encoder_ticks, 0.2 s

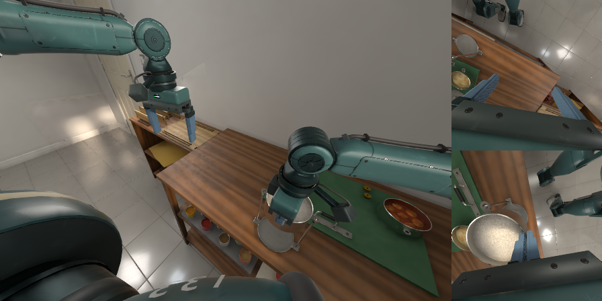R joints 93 20 -89 115 93 -91 20, 343 -16 191, 1 -1 -100, -97 25 -1, 4. L joints -21 126 34 110 124 -85 36, 388 309 334, 0 0 -100, 0 100 0, 110. Torso joints 427. Base. Head 23 37. Camera 109 34 549, 73 31 -61, 39 -92 0
3102,2273,1032,3355,3102,1013,2271,4,1806,3487,2431,3301,3460,1079,2459,110,427,0,0,2048,2309,2473

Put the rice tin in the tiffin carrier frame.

3084,2272,1015,3359,3072,1026,2276,0,1806,3487,2431,3302,3460,1079,2460,110,427,0,0,2048,2309,2473
